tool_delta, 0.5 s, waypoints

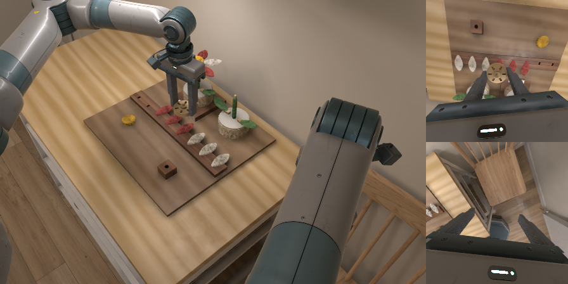R 161 585 312, 0 100 0, 8 0 -100, 128. L -86 727 800, -1 100 -1, -81 0 59, 57. Base. Camera 862, 0 74 67, 100 0 0

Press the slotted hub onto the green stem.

R500500500500500500500 L429410451500499504483 B500500500
